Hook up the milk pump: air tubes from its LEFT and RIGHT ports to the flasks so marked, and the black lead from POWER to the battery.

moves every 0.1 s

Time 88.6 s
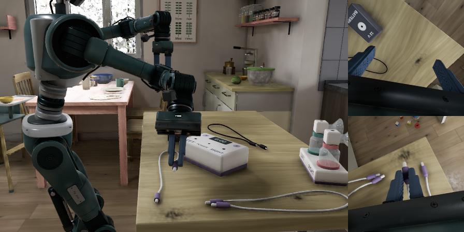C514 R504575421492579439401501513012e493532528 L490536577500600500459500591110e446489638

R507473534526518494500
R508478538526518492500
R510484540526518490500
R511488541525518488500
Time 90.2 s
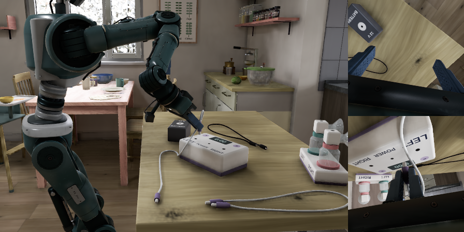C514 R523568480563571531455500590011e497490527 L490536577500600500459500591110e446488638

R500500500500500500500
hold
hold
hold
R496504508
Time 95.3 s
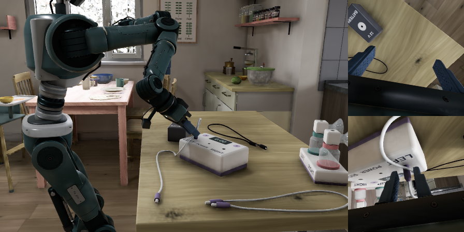C514 R519574486562572531456500590028e495494533 L490536577500600500459500591110e446489638

R482486483494493511500e500494498
R484492477489488519503e499499502
R485497470485486523500e500508502
R483499464483485524500e502515500
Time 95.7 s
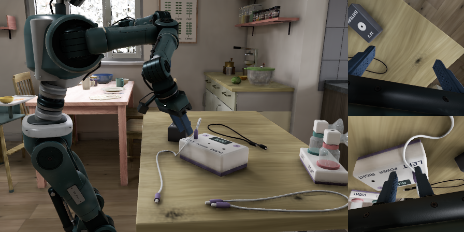C514 R512570475535590525441501581033e495495532 L490536577500600500459500591110e445489638

R482500460482485523500
R481501457481485522505
R481501455480485520500
R482502454478485519500
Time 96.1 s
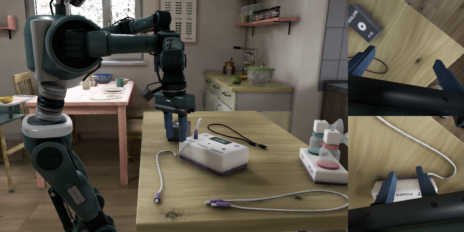C514 R504571456501600501424501565038e497504531 L490536577500600500459500591110e445489638

R483503453477485518500
R484505453476485516503
R484506452476485515500
R485508453475485514500
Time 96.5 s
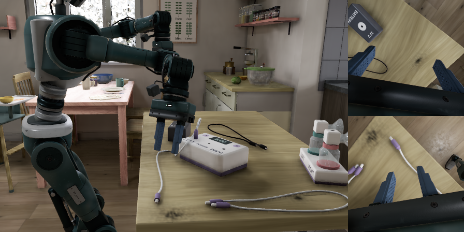C514 R497573436482592464411500546041e496521530 L490536577500600500459500591110e445489638

R488511455475486511500
R490514461476487509503e482542502
R492516472481490507500
R495515483487493504500
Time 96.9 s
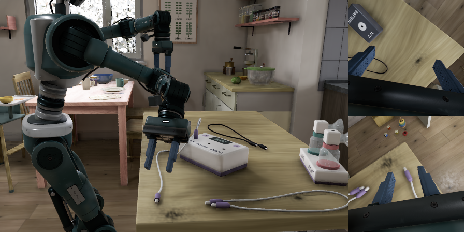C514 R493579421480573435404500530044e489538530 L490536577500600500459500591110e446488638

R498509492493496501500
R500503498
hold
hold
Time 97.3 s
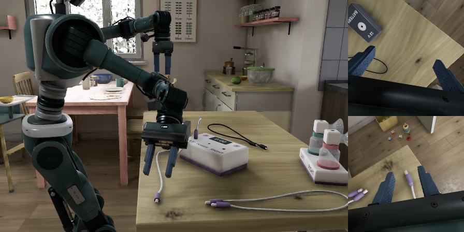C514 R492580419482571432404501527044e487542531 L490536577500600500459500591110e446489638

R500512499501500501493
R500525498501501501488
R500529498
R500527499
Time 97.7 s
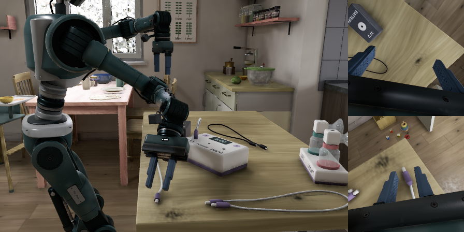C514 R492590419480571433404500528032e485546529 L490536577500600500459500591110e445489638

R500521499
R500514500
hold
R500502501501500501500
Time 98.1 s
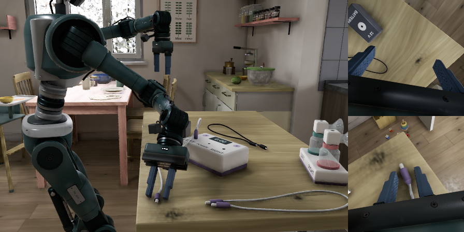C514 R492594418480571432404500528032e483549528 L490536577500600500459500591110e445489638

R500502500501500501468
hold
hold
hold
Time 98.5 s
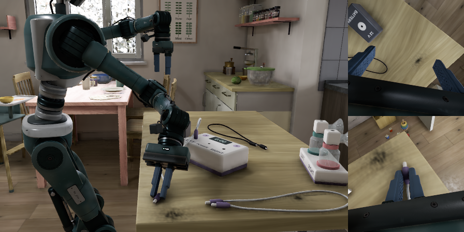C514 R493594418480571432404500528013e483549528 L490536577500600500459500591110e445489638

hold
hold
R500500501
R499486500
R500471500
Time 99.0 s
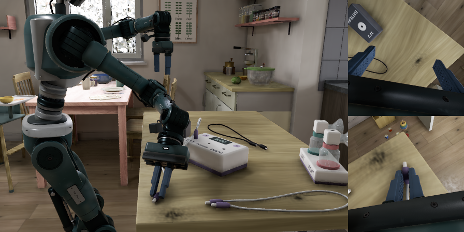C514 R492592418480571433404499528012e484548528 L490536577500600500459500591110e445489638

R500467500e510483503
R499473500e508485502
R499485499
hold
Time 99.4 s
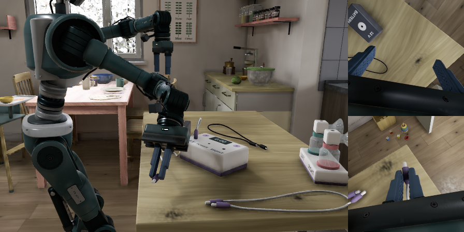C514 R492581418480571433404499528012e487542529 L490536577500600500459500591110e446488638

R500499500
hold
R500497500
R500484500501501499500
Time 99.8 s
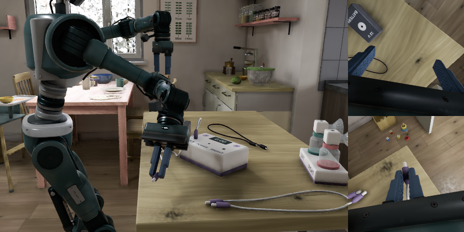C514 R492581418480571433404499528012e487542529 L490536577500600500459500591110e445488638

R500468501503501499500
R499452502508500498500
R499445502511500497500
R499451501510500497500
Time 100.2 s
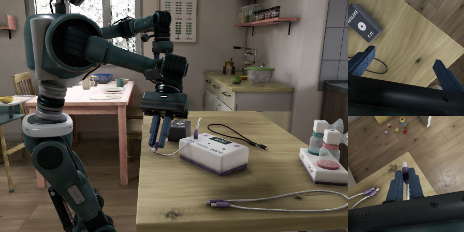C514 R493562419482578440404499528012e495529526 L490536577500600500459500591110e446488638

R499466501507500498500
R500482501504500499500e507480494
hold
L500500500
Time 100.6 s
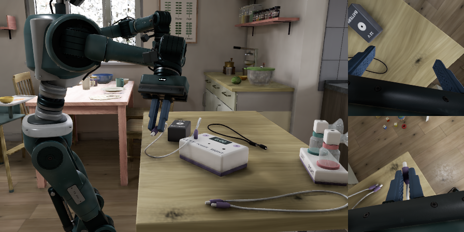C514 R492553420483583446404499528012e498520523 L490536577500600500459500591110e445489638

hold
hold
hold
B499499502
B495496509
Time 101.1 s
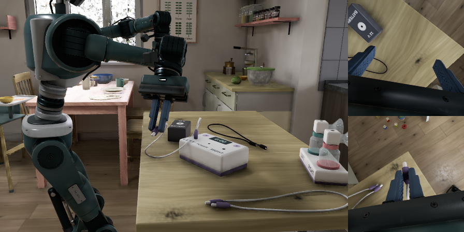C514 R493553420484583446404499528012e498520523 L489536577500600500458500591110e445489638

B490492519
B484487530
B479482540
B475477549
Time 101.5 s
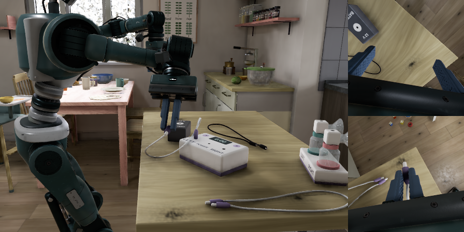C514 R501553422489583445402499518012e496520525 L482536578500600500450500586110e434489635

B471474556
B467471563
B465468569
B463465574
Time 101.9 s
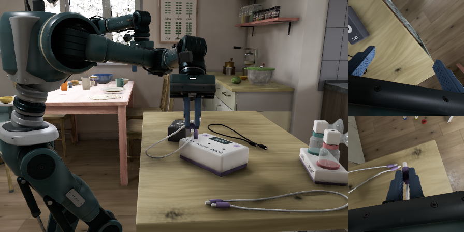C514 R514553426498583444400499502012e492520528 L469536578500600500436500577110e410489624

B461464577
B459463580
B459462581
B460462581
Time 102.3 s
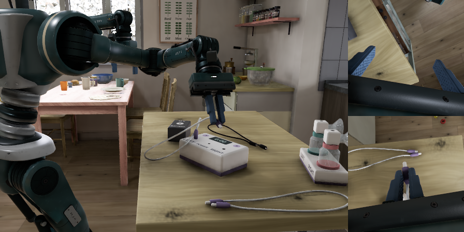C514 R533553438514583445403499475012e485520530 L449536572500600500418500557110e383489604

B461463578
B462465575
B464467571
B467469566
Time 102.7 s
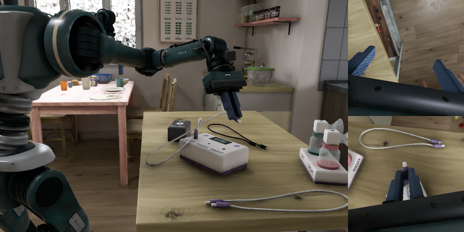C514 R545553452525583450411499454012e479520531 L434536563500600500407500537110e362489580

B470473559
B473476552
R500500500 B478481543
B483485533
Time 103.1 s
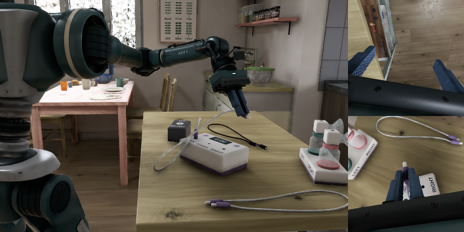C514 R552553461532583453418499443012e474520530 L427536557500600500403500525110e352489560

B488490524
B493494514
hold
hold
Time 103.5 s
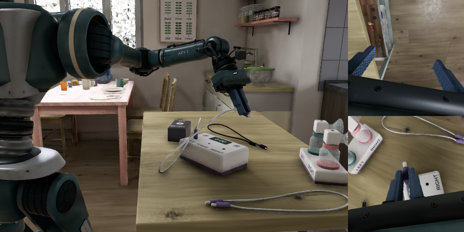C514 R554553465534583455421499439012e473520530 L424536554500600500402500520110e349489554

hold
hold
hold
hold
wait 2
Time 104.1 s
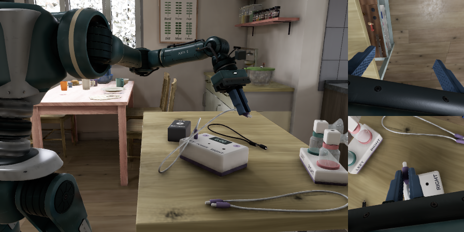C514 R554553465534583455421499439012e473520530 L424536555500600500402500520110e349489554

R503492501504505503500
R507484502509511506500
R514480504515517508500
R519480506519520509500
